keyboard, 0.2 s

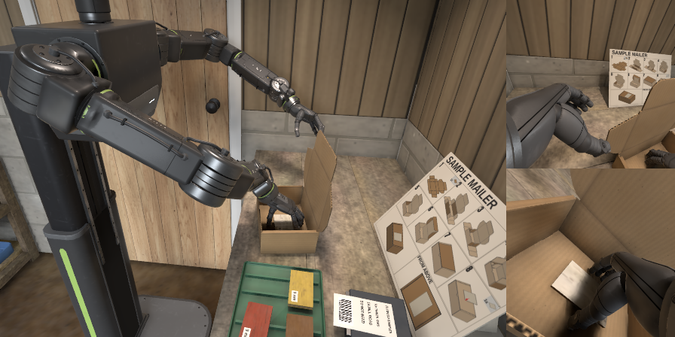R 103 606 757, 0 100 0, 100 0 4, 76, tips 13 -5 104, 18 81 106, 3 85 105, -10 81 102, -22 77 91. L 192 398 964, -1 67 -75, -100 0 1, 60, tips 13 -3 105, 17 -75 106, 4 -75 105, -10 -76 102, -23 -77 91. Base. Camera 1440, 1 48 88, 100 -2 0

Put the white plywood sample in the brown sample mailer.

R> x13 thumb 1 10 1 index 0 -5 1 middle 0 -7 1
